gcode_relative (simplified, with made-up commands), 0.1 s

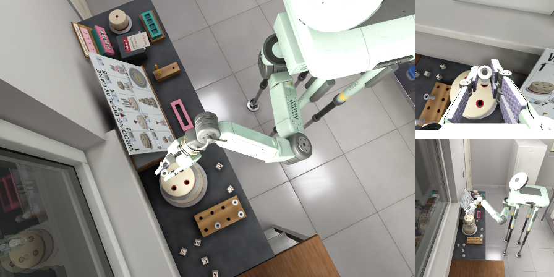R 726 326 330, 66 29 -69, 40 -92 0, 21. Base. Camera 610 450 1287, -5 -21 -98, -97 25 0

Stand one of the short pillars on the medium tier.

G91 G1 X-0.3 Y-0.1 Z-2.2 A0.0 B0.0 C0.0 S12.1
